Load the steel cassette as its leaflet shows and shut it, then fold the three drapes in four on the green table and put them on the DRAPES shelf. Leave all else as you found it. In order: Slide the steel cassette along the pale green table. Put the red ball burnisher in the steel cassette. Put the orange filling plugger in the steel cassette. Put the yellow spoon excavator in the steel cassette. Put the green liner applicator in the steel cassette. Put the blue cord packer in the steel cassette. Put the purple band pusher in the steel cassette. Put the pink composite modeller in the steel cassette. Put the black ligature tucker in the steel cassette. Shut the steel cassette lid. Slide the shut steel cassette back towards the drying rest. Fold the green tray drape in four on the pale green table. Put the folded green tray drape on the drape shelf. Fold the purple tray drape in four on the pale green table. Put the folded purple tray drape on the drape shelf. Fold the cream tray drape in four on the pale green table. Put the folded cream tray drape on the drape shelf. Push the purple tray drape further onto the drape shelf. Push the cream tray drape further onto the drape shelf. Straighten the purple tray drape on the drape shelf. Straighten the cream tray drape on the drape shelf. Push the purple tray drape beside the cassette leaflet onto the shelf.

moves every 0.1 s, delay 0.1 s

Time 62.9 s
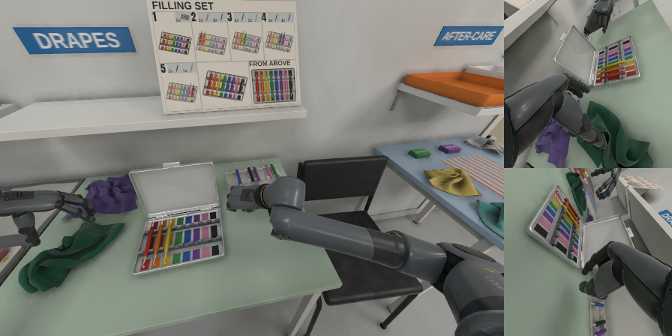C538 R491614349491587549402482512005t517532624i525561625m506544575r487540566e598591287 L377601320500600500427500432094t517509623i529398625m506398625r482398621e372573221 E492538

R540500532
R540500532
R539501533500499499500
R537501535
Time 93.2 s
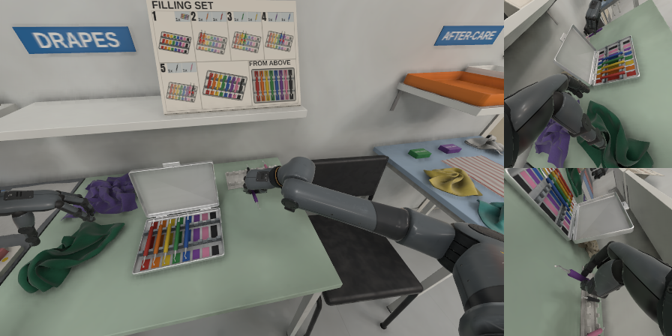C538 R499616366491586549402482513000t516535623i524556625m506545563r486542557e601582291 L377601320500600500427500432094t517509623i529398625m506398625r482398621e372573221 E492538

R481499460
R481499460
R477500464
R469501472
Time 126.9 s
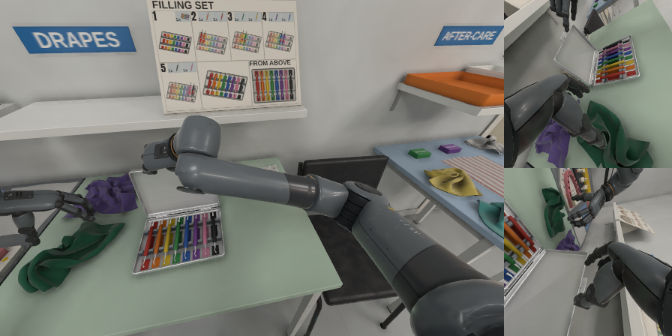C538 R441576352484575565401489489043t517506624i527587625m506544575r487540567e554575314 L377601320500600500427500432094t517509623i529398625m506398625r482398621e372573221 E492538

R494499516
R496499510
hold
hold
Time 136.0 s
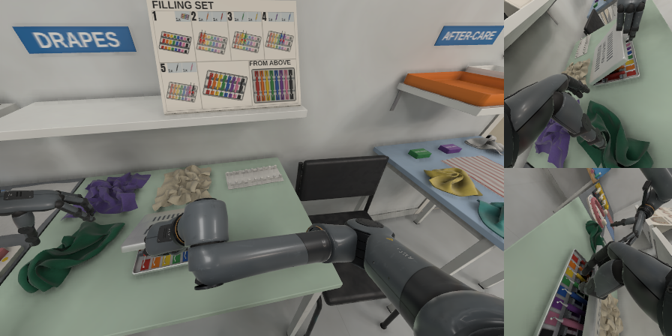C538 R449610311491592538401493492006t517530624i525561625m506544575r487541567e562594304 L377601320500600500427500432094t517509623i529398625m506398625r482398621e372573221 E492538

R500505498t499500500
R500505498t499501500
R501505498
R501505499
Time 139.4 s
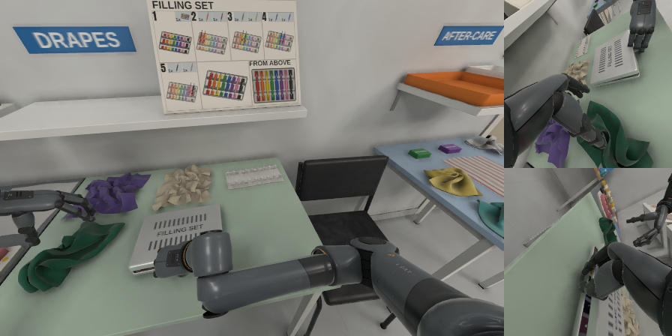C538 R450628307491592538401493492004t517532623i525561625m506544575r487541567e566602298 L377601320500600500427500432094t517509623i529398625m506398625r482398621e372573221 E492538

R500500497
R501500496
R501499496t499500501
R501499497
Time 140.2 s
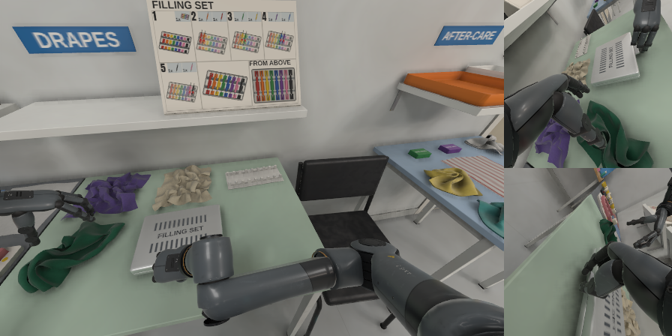C538 R450627305490592538401493492004t516531624i525561625m506544575r487541567e566602297 L377601320500600500427500432094t517509623i529398625m506398625r482398621e372573221 E492538

hold
Rt501500499
R500499500t501505500i500496500
R500496500t501504500i500495500
R500493500t501504500i500495500
R500489500t500504500i499494500
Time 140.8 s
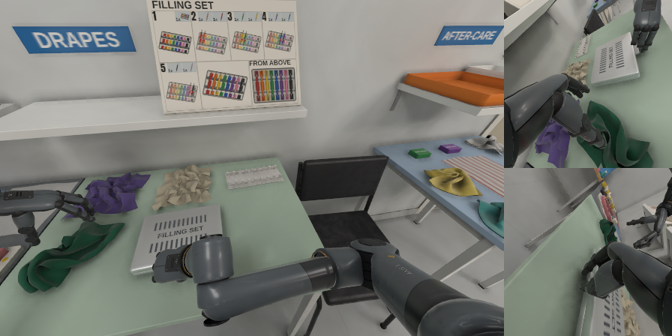C538 R450627305491592538401493492000t517535623i524558625m506544575r487541567e566602297 L377601320500600500427500432094t517509623i529398625m506398625r482398621e372573221 E492538

R500485501t500504500i500494500
R500482502498500500500t500504500
R499482506496500499500t500504500
R497488514492500498500t500501500i500496499
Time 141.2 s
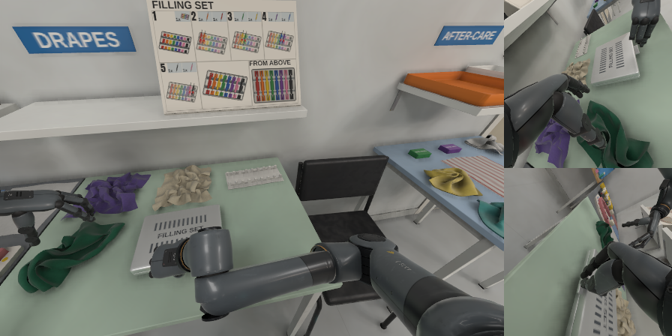C538 R450621305491592537401493492000t517539624i524552625m506544575r487541567e565600299 L377601320500600500427500432094t517509623i529398625m506398625r482398621e372573221 E492538

R496495519489500498500t500506498i499492497m500500499r500500499
R496498518489500498500t501509497i499490496m500500497r500500497
R497499515491500498500t501504499i500496499
R497499511493500499500m500500497r500500497
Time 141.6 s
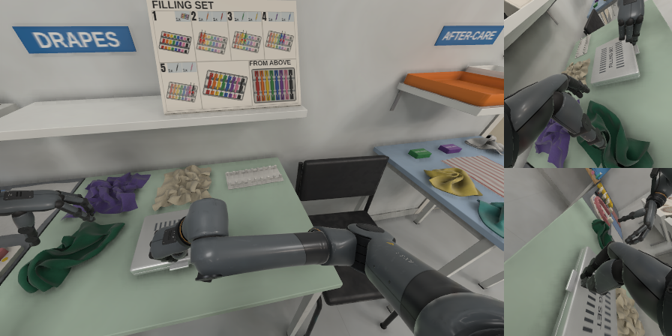C538 R449618311493597524400495493000t516540623i524550625m506544574r487541566e562596303 L377601320500600500427500432094t517509623i529398625m506398625r482398621e372573221 E492538

R498499507495500500500m500500497r500500497
R500499503m500500497
Rt501503499
R500500500
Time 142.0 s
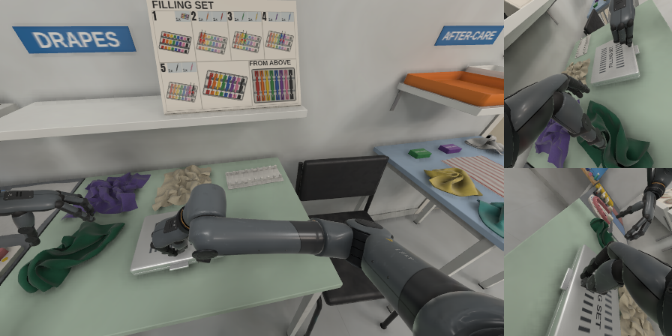C538 R448617314494599516400495493000t516540624i524551625m506544570r487541562e561594304 L377601320500600500427500432094t517509623i529398625m506398625r482398621e372573221 E492538

hold
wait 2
R500501500
R500504500
R500506500i500497499
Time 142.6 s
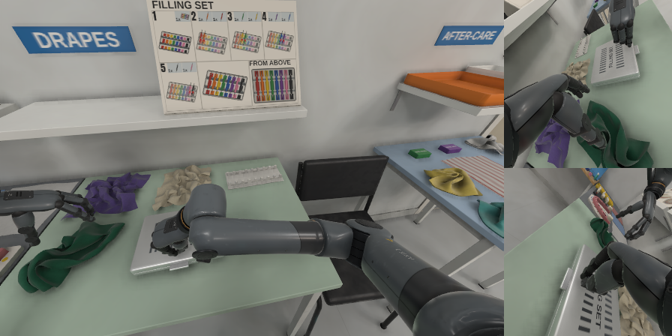C538 R448618314494598516400495493000t516540623i524550625m506544569r487541562e561595304 L377601320500600500427500432094t517509623i529398625m506398625r482398621e372573221 E492538

R500506500
R501506500
R501506500
R500505500
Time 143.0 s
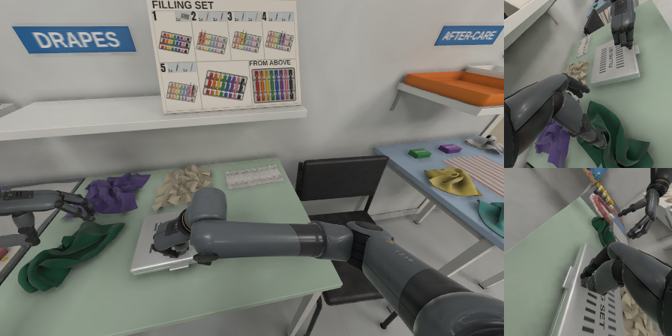C538 R448620314494598516400495493000t516540623i524551625m506544569r487541562e561596303 L377601320500600500427500432094t517509623i529398625m506398625r482398621e372573221 E492538

R500504500
R501506500t501509496i499491496
R501508500500500499500t502515494i499485493m500500498r500501498
R500500500500500499500m500500497r500500497
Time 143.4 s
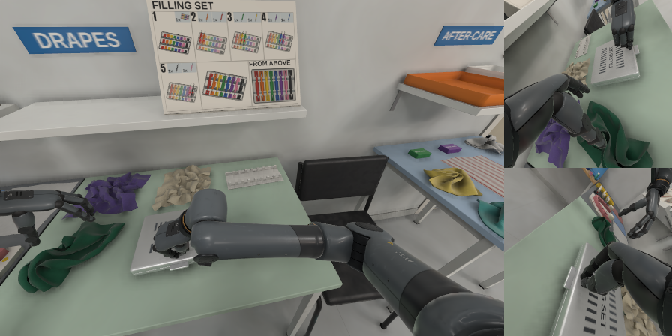C538 R447621315493598517400494493000t516541623i524550625m506544569r487541562e561596303 L377601320500600500427500432094t517509623i529398625m506398625r482398621e372573221 E492538

Rr500500497
Rt504514495i499486493m500500497r500501497
Rm500501498
Rm500501498
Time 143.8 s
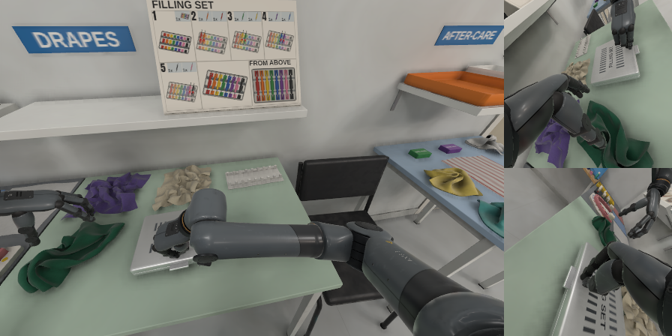C538 R448621314494598516400495493000t515542622i524548624m506544565r487542558e561596303 L377601320500600500427500432094t517509623i529398625m506398625r482398621e372573221 E492538

Rr500501499
R501498500t503510496i499489495
R501494500t502496500i500505501m500499503r500499503
R500489500t501475502i502525503m500500506r500497507
R500484500t500467501i503535501m500498508r500499506
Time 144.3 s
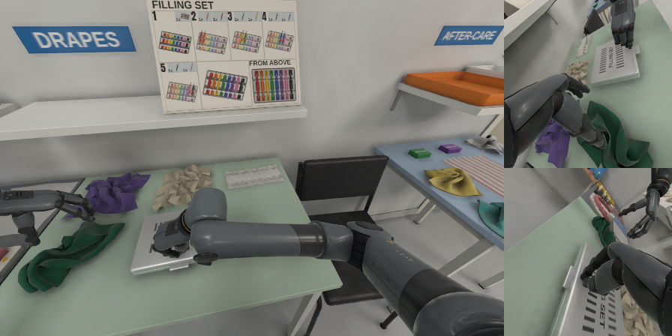C538 R448620314494598516400495493000t515541622i524550624m506544564r486543557e561595303 L377601320500600500427500432094t517509623i529398625m506398625r482398621e372573221 E492538

R503480501500501500500t501471500i503530500m500499508r500499506
R511478504499503500500t501484499m500500506r500500504
R518481506498504500500m500501503 L501500500500499500500
R524486507499505500500t500498500 L503500500500497500500
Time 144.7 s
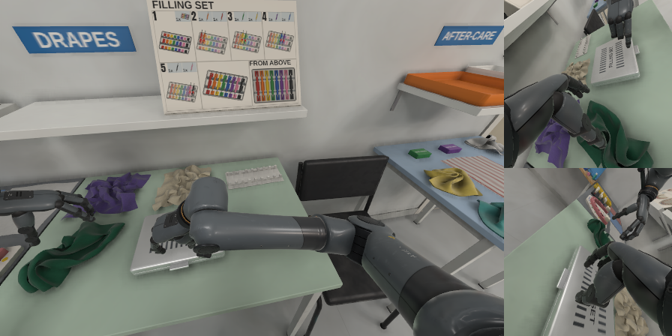C538 R450612315494599516400495495037t516509623i527584626m506543574r487540565e562593305 L377601320500600500427500432094t517509623i529398625m506398625r482398621e372573221 E492538

R527491508499507500500t500500501i500499500r500500501 L504501500500495500500
R528493508498507499500 L506502501500493500500
R528495508498507499500 L508503501500491500500
R529495509498507500500 L510505501500488500500
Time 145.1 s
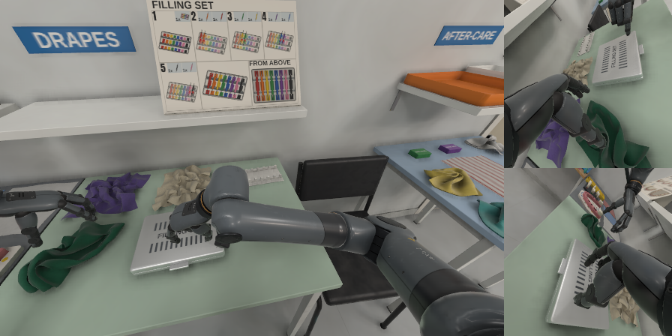C538 R461607318496599514400495504040t516508624i527584625m506544575r487540567e571592304 L379601320500600500432500427094t517509623i529398625m506398625r482398621e372573220 E492538

R529495509498507500500 L511505501500486500500
R529494509498507500500 L512504501500486500500
R528495509498507499500 L512505501500486500500
R528495508498506499500 L511505502500486500500
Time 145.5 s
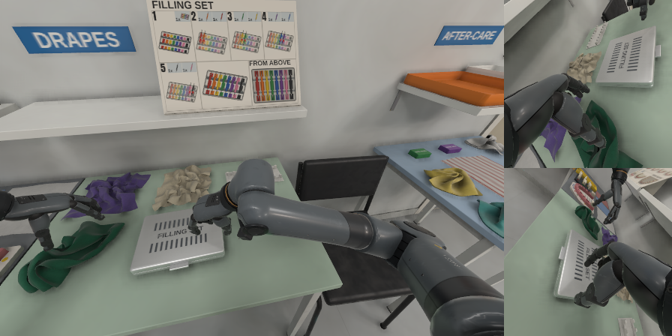C538 R474605322497599512401495515039t516508624i527584625m506544575r487540567e582591299 L383603321500600500447500415094t517509623i529398625m506398625r482398621e373574215 E492538

R528494509498506500500 L511505502500486500500
R529495509498507500500 L512505501501486500500
R529495509498507499500 L512505501500486500500
R529494508498507499500 L512505501500486500500
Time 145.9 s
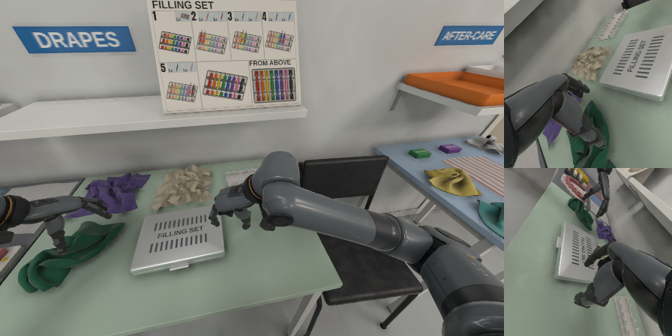C538 R486602326498600509403495525039t516508624i527584625m506544575r487540567e592589294 L388606322500600500467500406094t517509623i529398625m506398625r482398621e374575211 E492538

R528495509498507500500 L511505502500486501500
R528495509499507500500 L511506501500486500500
R529494509499507500500 L511505501500486500500
R529494509498507499500 L512505501500486500500
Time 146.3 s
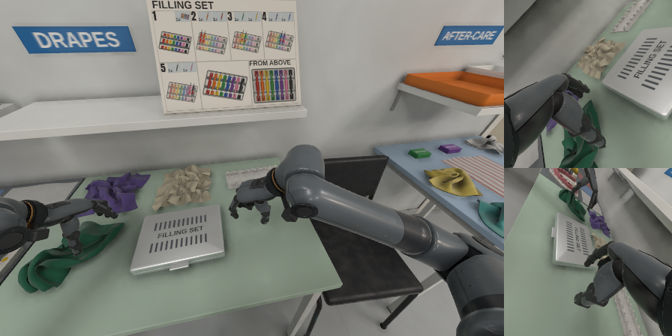C538 R499600329499600507406496535039t516508624i527584625m506544575r487540567e601586288 L393608322500600500488500401094t517509623i529398625m506398625r482398621e374575211 E492538

R528495509498507499500 L512505502500486500500e499499505
R528495509498507500500e513496485 L511505502500486500500e499499506
R529495508498507500500 L511505501500486500500e499501507
R529495508498507500500 L512506501500486500500
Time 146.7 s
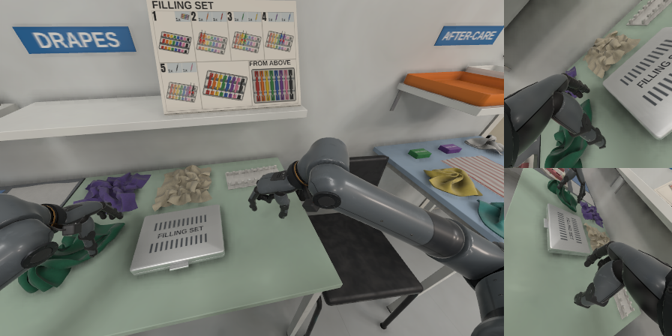C538 R512598333499600505411497545039t516508624i527584625m506544575r487540567e608583281 L398611323500600500510500400094t517509623i529398625m506398625r482398621e374575212 E492538

R528495509498507499500 L513511502500487500500
R528495509498507499500 L514521502500489500500
R527495509498506500500 L513528502500493500500
R524495507499505500500 L510528501500497500500
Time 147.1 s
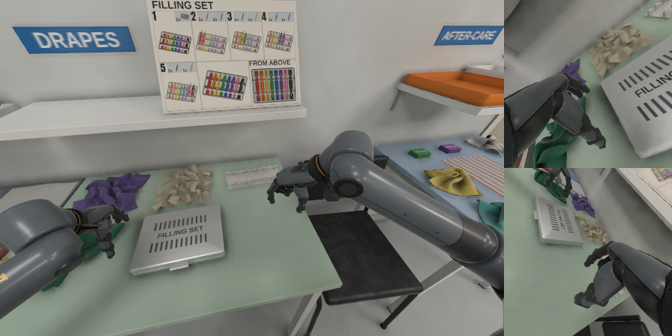C538 R524595337500600502416499554039t516508624i527584625m506544575r487540567e613580274 L403616324500600500529500404094t517509623i529398625m506398625r482398621e374577217 E492538

R519496505499504499500 L507523500
R514498504499504499500 L504518500
R509499503 L503512500
L501506500
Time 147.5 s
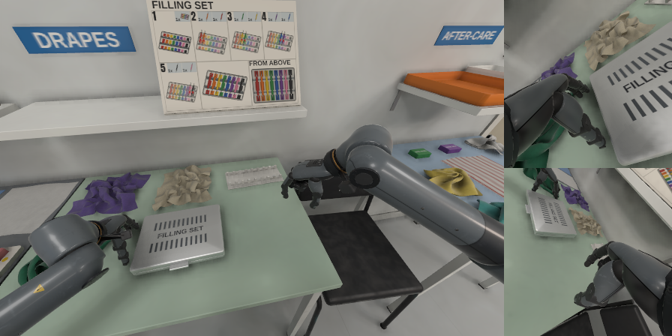C538 R533594339500600500420500560039t516508624i527584625m506544575r487540567e615579270 L407626324500600500532500405094t517509623i529398625m506398625r482398621e376583218 E492538

L500501500
hold
hold
L502500501
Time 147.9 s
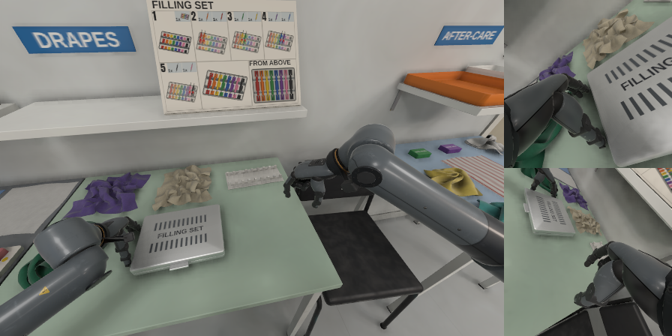C538 R534594339500600500420500560039t516508624i527584625m506544575r487540567e616579270 L407628324500600500532500405094t517509623i529398625m506398625r482398621e376583218 E492538

L505500501
L508500502
L511499503
L514499505
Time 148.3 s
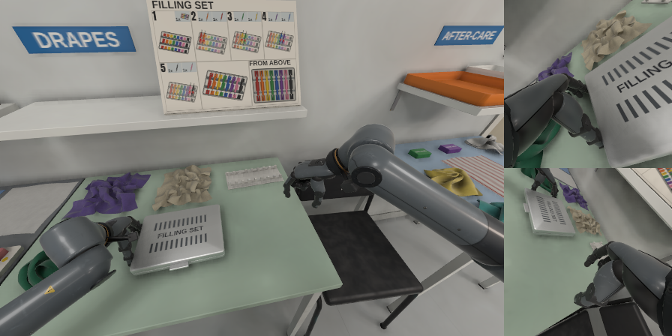C538 R534594339500600500420500560039t516508624i527584625m506544575r487540567e616579270 L409628325500600500532500405094t515509623i529398625m506398625r482398621e376584219 E492538

L518499506t502500500
R501500501 L519499507
L519499507t503500501
L518499507e503506516
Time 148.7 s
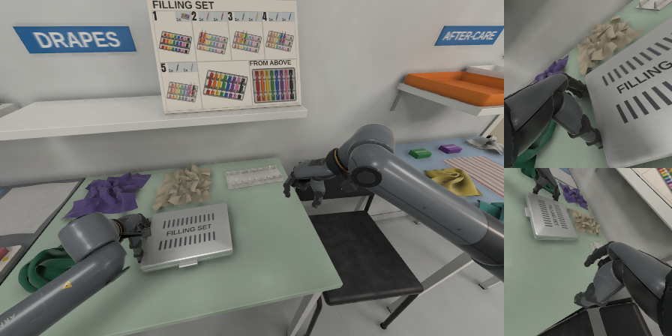C538 R534593340500600500420500560039t516508624i527584625m506544575r487540567e616579270 L416628327500600500532500405094t515508623i529399625m506398625r482398621e378588224 E492538

L518499507t504500501
L517499507
L518499508
L518499508t504499501
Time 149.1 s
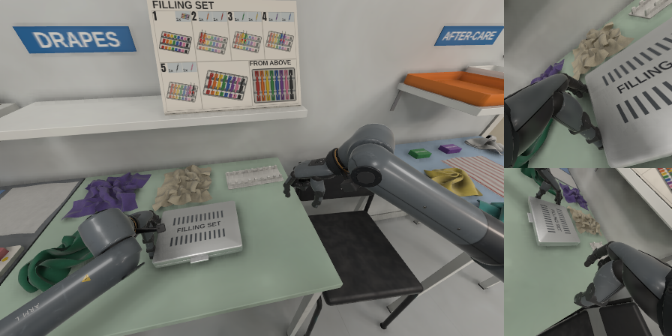C538 R534593340500600500420500560039t516508624i527584625m506544575r487540567e616579270 L423628330500600500532500405095t515509623i529399625m506398625r482398621e379591231 E492538

L518499507
L518499507t505499501
L518499507
L518499507
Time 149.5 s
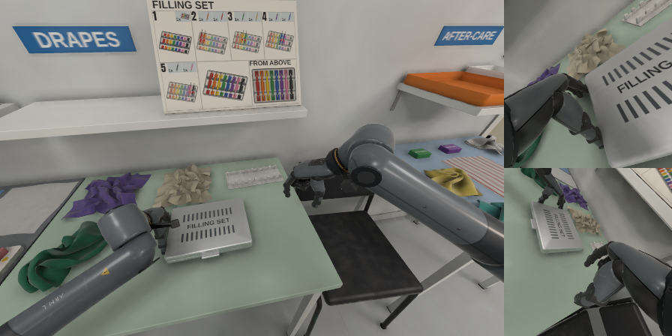C538 R534593340500600500420500560039t516508624i527584625m506544575r487540567e616579270 L430628333500600500532500405094t517509623i529399625m506398625r482398621e382595237 E492538

L518499507i500499499
L519499508
L518499508t503499500
L518499507500500500500
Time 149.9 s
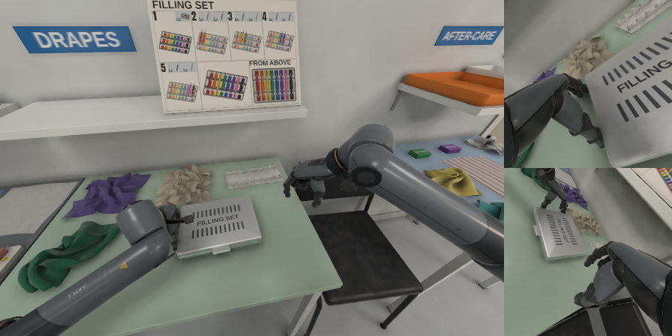C538 R534593340500600500420500560039t516508624i527584625m506544575r487540567e616579270 L437628336500600500532500405094t518508623i529399624m506398625r482398621e386598244 E492538

L518499507i500499500
L518499507
L518499507t502501500
L516499506
